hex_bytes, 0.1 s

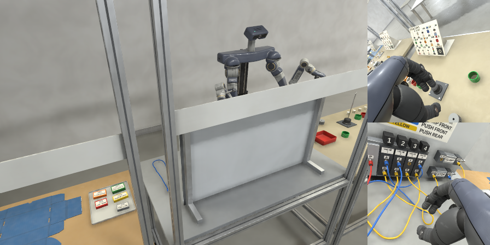R 272 815 1571, 20 94 -27, -26 -21 -94, 28, tips 15 25 124, 24 68 125, 6 68 125, -10 40 66, -21 39 59. L 1110 740 1919, 20 98 -6, -93 21 29, 27, tips 15 -26 124, 23 -68 125, 6 -68 126, -10 -41 66, -22 -39 60. Base. Camera 1917, -2 48 88, 100 5 0

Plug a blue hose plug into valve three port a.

800800800800800800B6D800800800800800800800800800800800800800800800800800800800800800B7880080080080080080080080080080080080080080080082E7337E9
